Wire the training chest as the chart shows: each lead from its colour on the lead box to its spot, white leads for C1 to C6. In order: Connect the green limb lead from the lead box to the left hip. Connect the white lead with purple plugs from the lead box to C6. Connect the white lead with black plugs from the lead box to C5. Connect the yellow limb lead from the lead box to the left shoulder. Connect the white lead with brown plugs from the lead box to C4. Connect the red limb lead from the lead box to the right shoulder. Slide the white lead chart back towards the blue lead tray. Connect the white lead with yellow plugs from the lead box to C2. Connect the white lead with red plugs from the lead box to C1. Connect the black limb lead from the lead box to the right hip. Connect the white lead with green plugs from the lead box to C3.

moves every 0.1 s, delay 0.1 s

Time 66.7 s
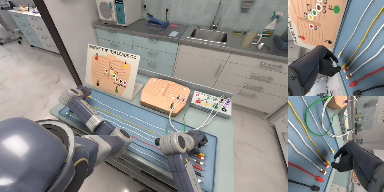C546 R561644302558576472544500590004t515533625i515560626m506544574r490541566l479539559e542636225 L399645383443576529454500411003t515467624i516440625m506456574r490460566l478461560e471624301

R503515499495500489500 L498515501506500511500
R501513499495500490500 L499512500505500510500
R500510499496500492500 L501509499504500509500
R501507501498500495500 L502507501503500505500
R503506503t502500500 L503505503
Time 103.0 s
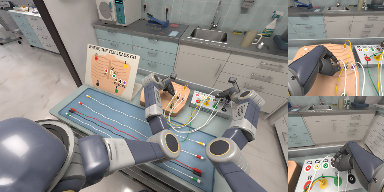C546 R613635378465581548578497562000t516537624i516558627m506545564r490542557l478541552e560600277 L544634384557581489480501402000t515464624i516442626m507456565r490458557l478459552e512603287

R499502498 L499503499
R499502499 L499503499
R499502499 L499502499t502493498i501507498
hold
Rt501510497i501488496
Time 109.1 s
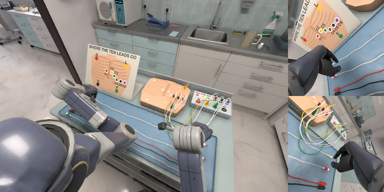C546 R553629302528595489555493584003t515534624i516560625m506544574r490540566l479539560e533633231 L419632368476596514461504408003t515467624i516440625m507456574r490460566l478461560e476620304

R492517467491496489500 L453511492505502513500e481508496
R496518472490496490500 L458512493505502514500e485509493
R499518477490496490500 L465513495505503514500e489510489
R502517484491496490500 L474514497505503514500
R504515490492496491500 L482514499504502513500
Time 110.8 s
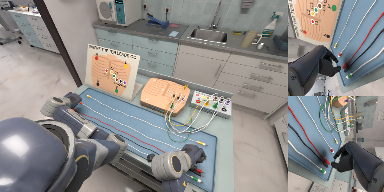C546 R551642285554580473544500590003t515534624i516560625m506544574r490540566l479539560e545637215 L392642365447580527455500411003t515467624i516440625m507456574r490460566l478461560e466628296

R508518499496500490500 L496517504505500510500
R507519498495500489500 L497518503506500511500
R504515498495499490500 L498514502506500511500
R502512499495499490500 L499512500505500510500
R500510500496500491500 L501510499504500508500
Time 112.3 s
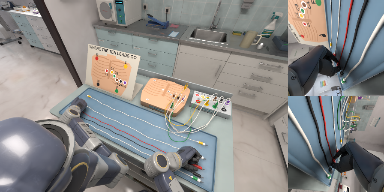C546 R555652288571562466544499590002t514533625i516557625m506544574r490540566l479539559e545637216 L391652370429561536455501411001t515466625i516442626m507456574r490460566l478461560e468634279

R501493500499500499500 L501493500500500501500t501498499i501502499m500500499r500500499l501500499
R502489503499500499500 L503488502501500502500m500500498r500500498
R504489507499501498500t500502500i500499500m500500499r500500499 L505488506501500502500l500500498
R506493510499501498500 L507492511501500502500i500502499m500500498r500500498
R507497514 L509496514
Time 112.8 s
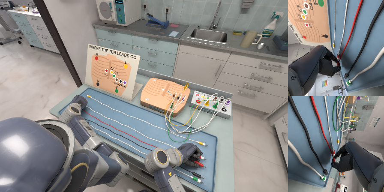C546 R556648290572559464544500590002t515535624i516559625m506544572r490540564l478539558e543637218 L392648372428559536455500411001t515466624i516442626m507456573r490460565l479461558e469634279

R508500516i500498499 L510499516
R508503515500500499500 L509502516500500501500
R507505511500500498500 L507504512501500502500
R503505504 L504505505
R501504499 L501504500
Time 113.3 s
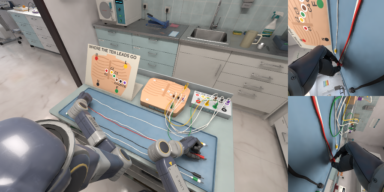C546 R560649297573557463545500589002t515535625i516558625m506544572r490540563l478539557e540636222 L396649380427557537455500411001t515466624i516442625m507456572r490460564l478461558e471632283

R500503498 Le503499502
hold
hold
hold
Ri500499500
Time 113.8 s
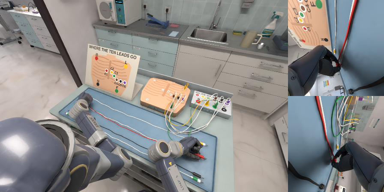C546 R560650297574557464544500590001t514535625i516558624m506544572r490540563l478539557e540636222 L396650380427557537455500411001t515466624i516443625m507456572r490460564l478461558e471632284

Ri500498500 Lt501497499
R499492501501501501500t501505499i501494499m500500498r500501499l501500499 L502492497500499499500t501494498i501505498m500500498r500499498l501499499
R497482503i501493498m500500497r500501498l501501498 L506481495500499498500t501493498i501506498m500500497l501499498
R497474507505503503500t500506498i501493498m500500497r500500497e486496512 L511468492500498494500m500500497r500500497l501499498
R498469512511507506500t500507498m500500497r500500497l500500498 L513460488500495489500m500500497r500500497l500500498
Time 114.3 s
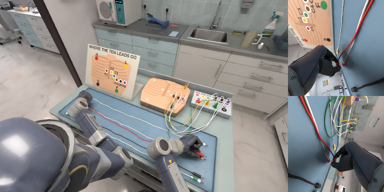C546 R559645299572559464546499589001t514535625i516557625m506544569r490541562l479540556e539636224 L398645379428559536456501410001t515465624i516443625m507456569r490459562l479460556e472632284

R500468516513509507500m500500497l500500498 L518456486500494486500t501493498i501507498m500500497l500500498
R503469520513509507500m500500497r500501498 L522454486499493484500t501492498i501508497m500500497r500499497l500500498e519481528
R505472523513508507500 L526455487499493484500t501490497i501510496m500500497l500499498e522476531
R508474525514508507500 L530457490499493484500t501489497i501511496m500500497r500499498l500499498e523474529
R510476527514509507500 L534460494499493484500t502487496i502512496m500499498r500499498l500499498e523472526
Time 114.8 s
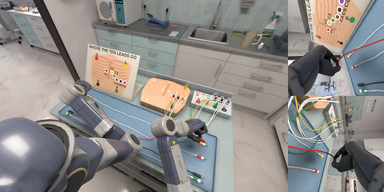C546 R560629310558576470560486578001t514535625i516557625m506544566r490541559l479540554e529631236 L410622372443577528468511406000t515465624i516444625m507456565r490459558l478459553e481624295

R511477529513509507500t501507498r499501499l500501499 L538462498500493484500t502486496m500499498e524470522
R512479531513508507500 L541467503500493484500i502513495r500499499e525470517
R513480532514508507500i501493498 L543472508499494485500t501488496i502512495
R513482532514508507500t502508498i502492497m500500499r500500499 L544476512499494486500t501492497i501508497r499499499
R514484532514508507500t501507498i501493497l500500499 L545480515500494486500t501495498i501505498r499499500
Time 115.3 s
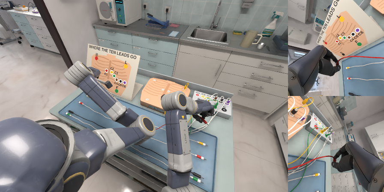C546 R565618328542589482575477562000t514535624i516557625m506544566r490542558l478541553e524621253 L433605373465591521485517403000t515464624i516443625m507455563r490458556l478459551e494608306

R514487532514509507500t501509498i501492497 L545485518500494486500m500501501r500500501
R514488531514509507500t501510497i501491497m500501499r500501499 L545489521499494486500m500501502l501500501e520479498
R514490530514508507500t502512496i502490496m500501498r500501499l500501499 L544492524500495487500e518480497
R515492529514508507500t502513496i502488495r500501499 L543495526501495487500
R514494528514508507500t502514496i502486495 L542498526500494487500
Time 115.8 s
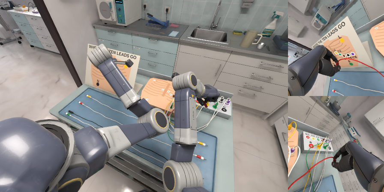C546 R573612347528596501587475542000t514535624i516556625m506545564r490543557l478542552e525609266 L459599385488598518500518402001t515465624i516443625m507456564r490457557l479459552e505597305

R513495526514508507500r500500499 L542501527500495487500
R512498524514509507500 L541503529500495487500
R511500522514509507500 L540506530500494487500t501493498i501507498e505488502
R511502520514508507500t503515495 L538509530501494486500t501491498i501508498e503488504
R510504518514508507500t503512497i502490496 L538511530501494486500t501490497i501509497m500500499r500500499l500500499e500491505
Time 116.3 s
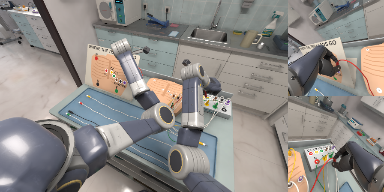C546 R579611363516596522596479520000t514535625i516556625m506545563r490543556l478542551e530601274 L482601402511598516515515402001t515465624i516443625m507456565r490457557l479459552e509590305

R509507515513508507500t502507498i501494498 L535514530501493485500t501489497i502511496e497492508
R507509513513508508500t502506498m500500501r500500501l501499500 L533518530500493484500t501488496i502512495
R507511510514509508500l501499501 L529521528500493483500t501487495i502513495m500499499
R505513508514509507500i501494498m500499502 L525523525501493483500
R504517506513508507500r500500501 L519526520501493483500t502486496r499499499
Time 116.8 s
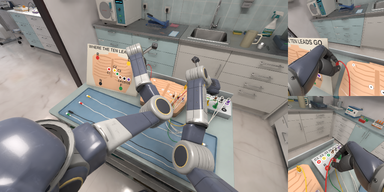C546 R583616372508589544600491499001t514534625i516556625m506545564r490543557l478541552e533599276 L502610419537591519531507405000t515464624i516444625m507455563r490458557l478459551e507585309

R504519504513508507500 L514527516500493483500
R503523503509506505500 L509528511500495489500
R502526502 L506530506501497496500t502488496i502511496
R501524501e502503498 L504527503t502491497i502509497
R500519499 L501520501500500499500
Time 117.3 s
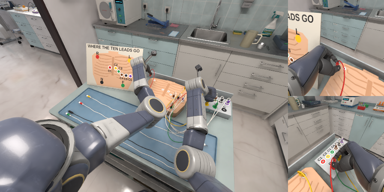C546 R585629375506582557599500489001t514534625i516556625m506544565r490543558l478541552e535604274 L509626426552582523540500408000t515464624i516443625m507455563r489457556l478459551e503589312

R499511498 L499511499i501509497
R500503498 L499504498
hold
hold
hold
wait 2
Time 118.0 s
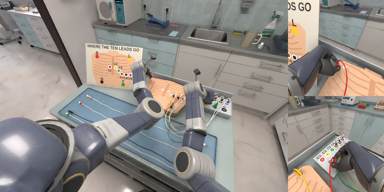C546 R584633375506582557599500489001t514534625i516556625m506544565r490543558l478541552e535605273 L509631427553582523540500408000t515464624i516443625m507455563r489457556l478459551e501591312

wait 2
L508501501500500498500
L515502505501500497500
L516502506501500498500t501493498i501507498
L514502504t501495498i501506498r500500501
L510501502m500501501r500501501l500500501
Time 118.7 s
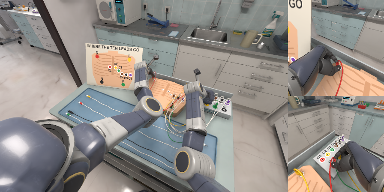C546 R584633375506582557599500489001t514534625i516556625m506544565r490543558l478541552e535605273 L515632429555580523540499408001t515464624i516443625m507455563r489457556l478459551e500590313

L506501500m500501502r500501501
L503501499
L500502499
L499502498
L500502498
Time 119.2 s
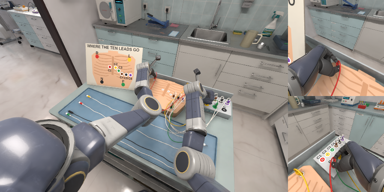C546 R584633375506582557599500489001t514534625i516556625m506544565r490543558l478541552e535605273 L517633430555580524540499408001t515465624i516443625m507456565r490458557l478459552e499590315

L500503498e499497503
L500503498
hold
hold
hold
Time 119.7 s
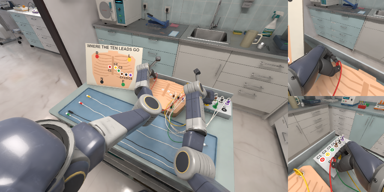C546 R584633375506582557599500489001t514534625i516556625m506544565r490543558l478541552e535605273 L518635430555580524540499408001t515465624i516443625m507456565r490458557l478459552e499590315

hold
hold
L499500497
hold
L500499498
hold
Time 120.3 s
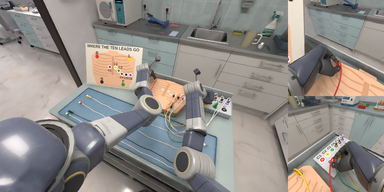C546 R584633375506582557599500489001t514534625i516556625m506544565r490543558l478541552e535605273 L517635430555580524540499408001t515465624i516443625m507456565r490458557l478459552e499590314

hold
L500501498t501492498i501506498r500500501l501501501
L500504498t501487496i502511496
L500506498t501484495i502514495m500500499r500499500l501500500
L500507498t502481494i503518493r500499499l500499499
